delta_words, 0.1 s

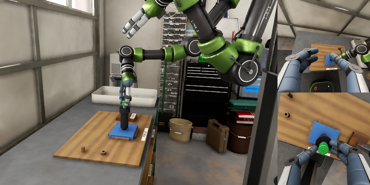R -59 316 1019, -9 100 -1, -29 -1 96, 30, tips 0 -24 145, 12 23 146, -12 23 147. L -30 -18 784, -66 68 32, 26 -19 95, 28, tips 0 23 145, 12 -22 146, -12 -22 147. Base. Camera 1295, 1 25 97, 100 -3 0

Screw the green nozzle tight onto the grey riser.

R right 1 up 1 near 1 tipaway 3 ccw 35 open 1t500500500i500499500m500500500 L right 0 open 1t500500500i500500500m500500500 B500500500
